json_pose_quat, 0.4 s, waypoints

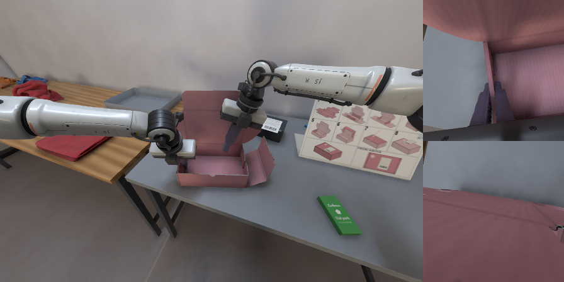R 530 -52 892, 1 29 -96, -4 -96 -29, 0. L 515 111 812, 35 -1 -94, -4 -100 0, 8. Base. Head 0 40. Camera 154 0 1237, 77 0 -64, 0 -100 0
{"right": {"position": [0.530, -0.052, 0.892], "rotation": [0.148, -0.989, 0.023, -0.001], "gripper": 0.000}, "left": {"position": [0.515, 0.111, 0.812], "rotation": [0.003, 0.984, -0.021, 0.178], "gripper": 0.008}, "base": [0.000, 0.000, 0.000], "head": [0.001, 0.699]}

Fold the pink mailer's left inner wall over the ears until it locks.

{"right": {"position": [0.547, 0.039, 0.895], "rotation": [0.222, -0.975, 0.022, -0.006]}, "left": {"position": [0.515, 0.113, 0.806], "rotation": [0.004, 0.985, -0.022, 0.173], "gripper": 0.000}}
